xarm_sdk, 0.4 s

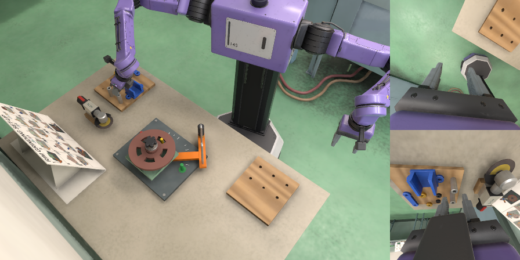R 438 -465 931, -1 -44 -90, 100 -2 0, 35. L 400 450 1022, 0 0 -100, 1 -100 0, 59. Base. Camera 1121 276 1965, -50 -28 -82, -43 90 -4
right.set_servo_cartesian([438.4, -465.3, 931.1, -180.0, 26.3, 88.7])
right.set_gripper_position(313)
left.set_servo_cartesian([400.5, 450.1, 1022.0, 179.9, 0.1, 0.6])
left.set_gripper_position(535)
base.move(0.0, 0.0, 0.0)

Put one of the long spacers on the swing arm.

right.set_servo_cartesian([438.3, -476.9, 924.6, -179.7, 27.8, 88.8])
left.set_servo_cartesian([400.7, 450.7, 1021.5, 179.9, 0.1, 0.6])
